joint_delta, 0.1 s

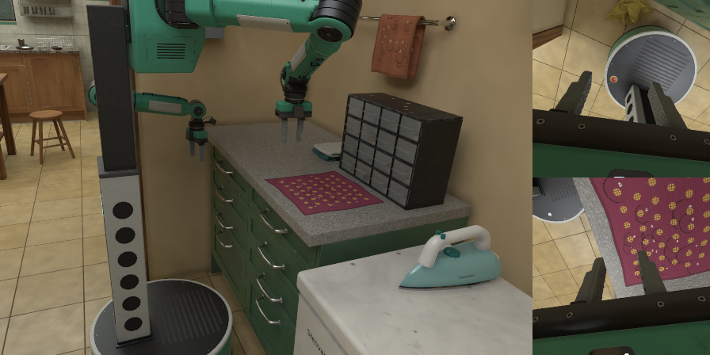R joints 90 51 -124 125 -111 63 -7, 414 -234 1100, 0 0 -100, 100 -7 0, 40. L joints -35 9 0 117 8 -83 18, 222 290 877, -2 0 -100, 24 -97 -1, 71. Torso joints 934. Base. Camera -186 -1394 1485, 38 85 -38, 92 -39 5

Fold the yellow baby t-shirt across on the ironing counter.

R500500500500500500500500 L518514488486511463480500 B500500500
